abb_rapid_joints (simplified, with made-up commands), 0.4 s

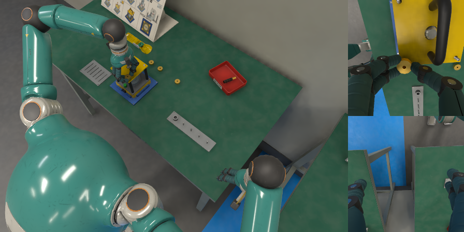R joints 115 127 -55 119 122 -108 -62, 322 -427 203, 1 1 -100, 0 100 1, 126, tips 0 -75 146, 12 74 147, -12 74 147. L joints 143 77 -84 118 -62 93 63, 421 165 159, -1 -1 -100, 99 -15 -1, 14, tips 0 15 144, 12 -15 146, -12 -16 146. Torso joints 323. Base. Camera 97 -376 968, 33 31 -89, 65 -76 -2
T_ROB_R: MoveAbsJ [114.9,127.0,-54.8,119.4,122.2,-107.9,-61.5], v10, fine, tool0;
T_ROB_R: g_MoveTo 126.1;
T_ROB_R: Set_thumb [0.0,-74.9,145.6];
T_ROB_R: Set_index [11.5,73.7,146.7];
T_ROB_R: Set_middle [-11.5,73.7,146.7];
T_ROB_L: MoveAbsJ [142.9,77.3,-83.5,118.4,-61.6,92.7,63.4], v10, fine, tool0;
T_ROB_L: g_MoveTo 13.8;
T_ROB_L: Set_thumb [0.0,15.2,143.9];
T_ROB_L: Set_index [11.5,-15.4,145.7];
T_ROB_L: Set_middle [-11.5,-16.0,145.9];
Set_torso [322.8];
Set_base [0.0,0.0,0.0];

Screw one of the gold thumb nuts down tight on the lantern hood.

T_ROB_R: MoveAbsJ [114.9,126.9,-54.8,119.3,122.1,-107.9,-61.5], v10, fine, tool0;
T_ROB_R: Set_index [11.5,73.6,146.8];
T_ROB_L: MoveAbsJ [142.0,77.4,-83.8,119.0,-62.4,91.8,63.5], v20, fine, tool0;
T_ROB_L: g_MoveTo 0.0;
T_ROB_L: Set_thumb [0.0,4.6,139.5];
T_ROB_L: Set_index [11.5,-7.0,143.1];
T_ROB_L: Set_middle [-11.5,-6.7,142.3];
